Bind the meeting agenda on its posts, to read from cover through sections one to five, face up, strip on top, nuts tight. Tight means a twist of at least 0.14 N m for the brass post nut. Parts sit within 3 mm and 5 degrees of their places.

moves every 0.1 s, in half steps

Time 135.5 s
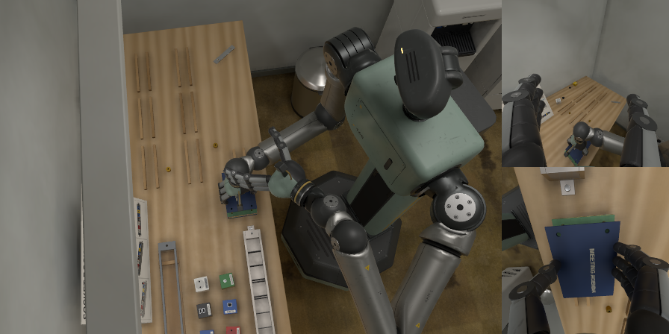C571 R488923377500600500401500486080t500453645i523550647m500550647r477550647e563872427 L501786359430525567568496573126t500576645i523426647m500426647r477426647e577801250

R502506487
R503502495
hold
hold
hold
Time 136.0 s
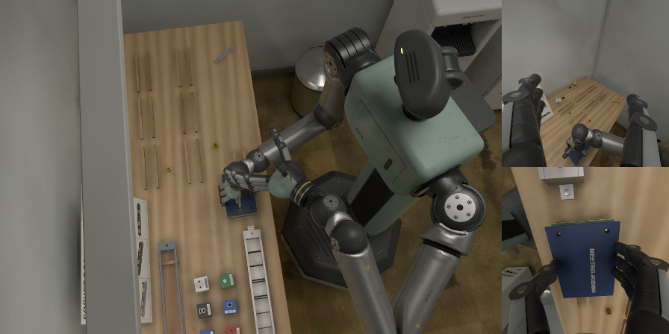C571 R488923376499600501401499486080t500453645i523550647m500550647r477550647e562872427 L501786359430525567568496573126t500576645i523426647m500426647r477426647e577801250

hold
hold
R500500500
R501500498
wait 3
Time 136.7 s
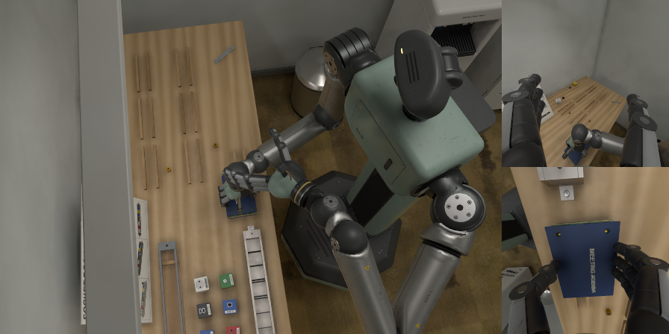C571 R488924376499600501401499486080t500453645i523550647m500550647r477550647e561872427 L501786359430525567568496573126t500576645i523426647m500426647r477426647e577801250

R501502503
R501506503
R501506503
R502506501497500501500
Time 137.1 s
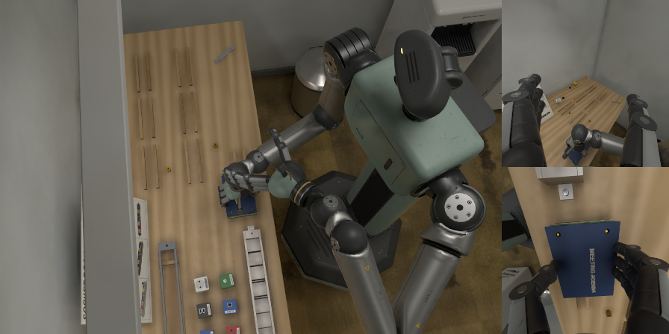C571 R488925376499600500401499486080t500452645i523550647m500550647r477550647e562872427 L501786359430525567568496573126t500576645i523426647m500426647r477426647e577801250

hold
R502500501
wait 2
R501498503
hold
R503502504
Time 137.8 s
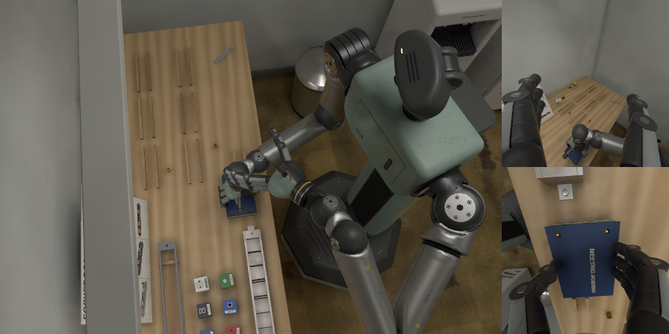C571 R488926376499600499401499486080t500453645i523550647m500550647r477550647e562872426 L501786359430525567568496573126t500576645i523426647m500426647r477426647e577801250

R502504501
R502506501
R502504501
R502502501
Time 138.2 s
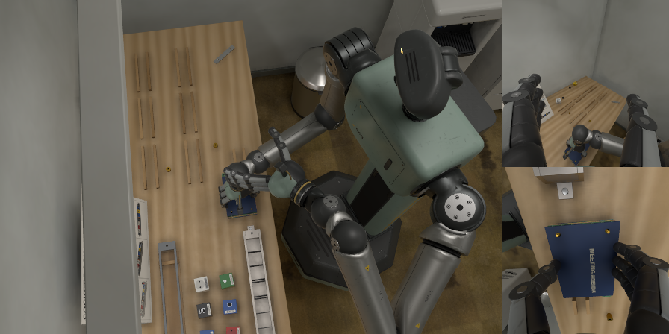C571 R488927376499600499401499486080t500453645i523550647m500550647r477550647e563872427 L501786359430525567568496573126t500576645i523426647m500426647r477426647e577801250

hold
hold
R502504501
R502508501
hold
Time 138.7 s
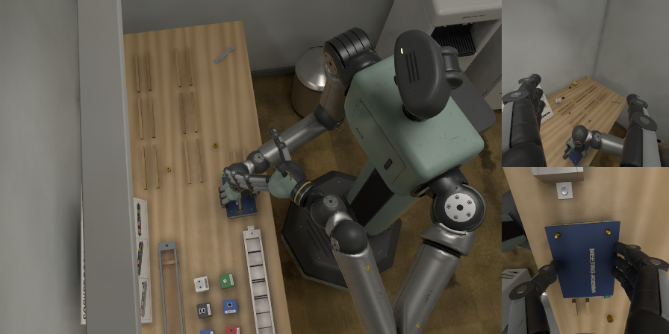C571 R488928376499600499401499486080t500453645i523550647m500550647r477550647e562872427 L501786359430525567568496573126t500576645i523426647m500426647r477426647e577801250

R501500503
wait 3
Rt500509500i500497501m500496501r500495501
Rt500498500i500503500m500502500r500502500
Rt500490500i500506500m500506500r500506500
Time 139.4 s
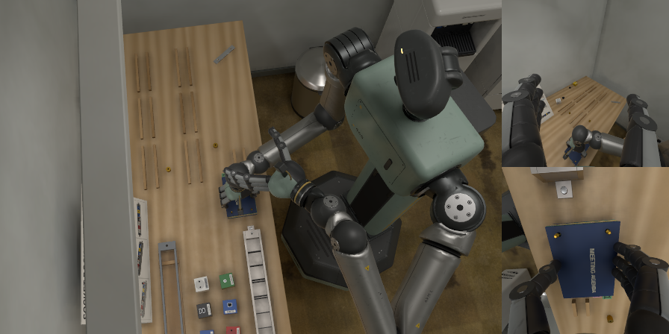C571 R488928376499600500401499486080t500453645i523550647m500550647r477550647e562872427 L501786359430525567568496573126t500576645i523426647m500426647r477426647e577801250

Rt500488500i500507500m500507500r500507500
Ri500505500
hold
hold
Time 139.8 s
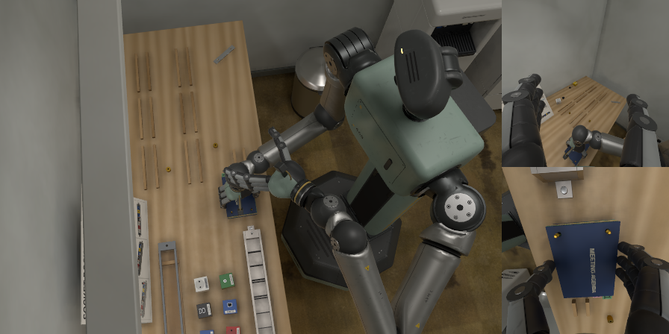C571 R488928376499600499401499486097t500442645i523557647m500557647r477557647e563872427 L501786359430525567568496573126t500576645i523426647m500426647r477426647e577801250

Rt500499500
hold
Rt500498500i500501500m500501500r500501500
R502496501
R502490501i500502500m500502500r500502500
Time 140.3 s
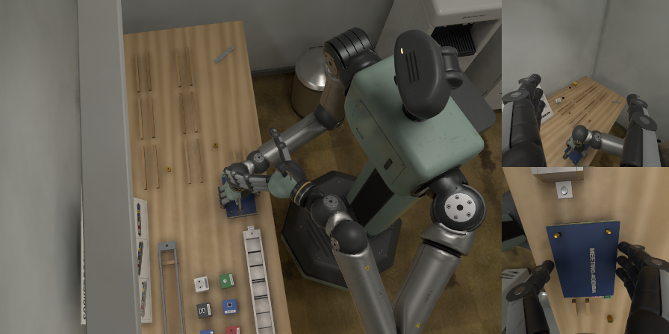C571 R488928376499600499401499486100t500440645i523557647m500557647r477557647e563872427 L501786359430525567568496573126t500576645i523426647m500426647r477426647e577801250

R502472501t500498500i500503500m500503500r500503500
R498456508501500503500
R488456537500496509500t500497500i500503500m500503500r500503500
R479466570499492515500
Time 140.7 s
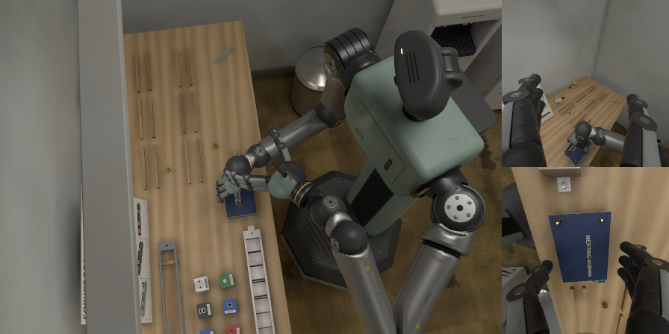C571 R486920381494600499401494484105t500438645i523561647m500561647r477561647e563872429 L501786359430525567568496573126t500576645i523426647m500426647r477426647e577801250

R470482597498490521500t500497500i500502500m500502500r500502500
R465492615498486526500
R467498620500486527500i500502499m500502499r500502499
R471500617503486526500t500498499
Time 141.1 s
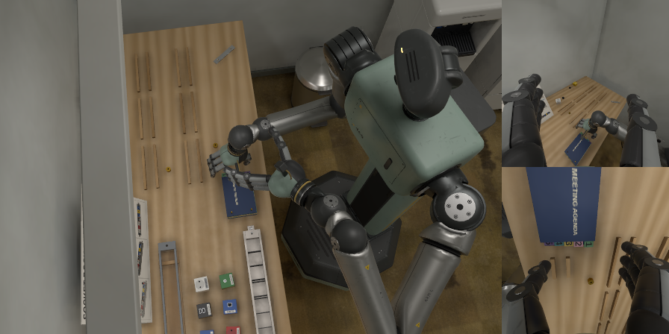C571 R478917406476597497406476474109t500436645i523562647m500562647r477562647e574871436 L501786360430525567568496573126t500576645i523426647m500426647r477426647e577801250

R475500622507486521500t500499500r500502500
R482500621510486516500i500501500m500501500
R488500619512486512500t500499500i500501500m500501500r500501500
R494500620513488509500t500499500i500501500
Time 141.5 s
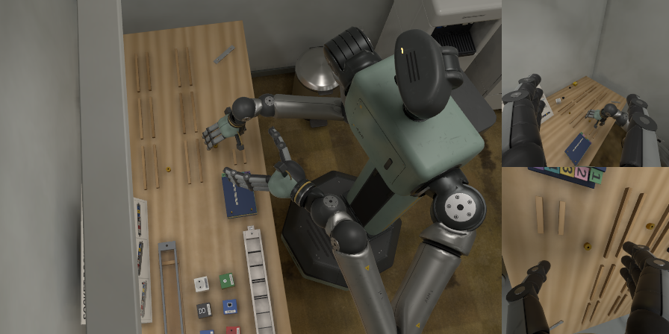C571 R474917433465594501413469461112t500435645i523564646m500564646r477564647e583870430 L501786359430525567568496573126t500576645i523426647m500426647r477426647e577801250

R501500614515490505500t500499500i500501500m500501500r500501500
R506500606517490502500t500499500i500501500
R506500590513492500500t500499500i500501500m500501500
R508500582513492497500t500499500i500501500m500501500r500501500
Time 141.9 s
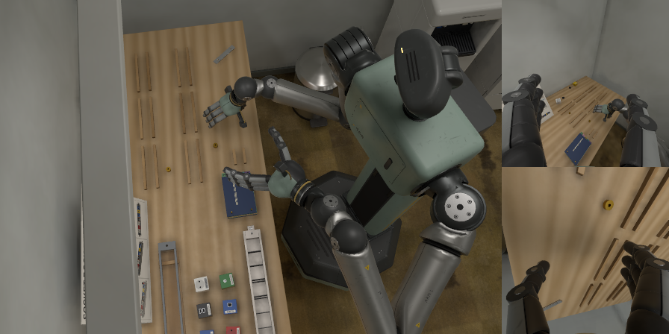C571 R474917455464593509417473452114t500433645i523565646m500565646r477565647e581870426 L501786359430525567568496573126t500576645i523426647m500426647r477426647e577801250

R506500595513490496500t500499500i500501500m500501500
R505500612514488494500t500499500i500501500m500501500
R505502621512488490500t500499500i500501500m500501500r500501500
R502502626509486487500i500501500
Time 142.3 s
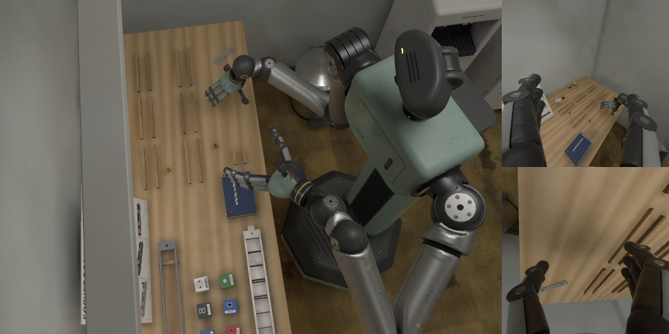C571 R475918480469594515420483442117t500432645i523566646m500566646r477566647e571872426 L501786359430525567568496573126t500576645i523426647m500426647r477426647e577801250

R497502623504486484500t500499500i500501500m500501500r500501500
R496502625498486481500
R492504623493484479500t500499500i500501500m500501500r500501500
R489504626490484475500
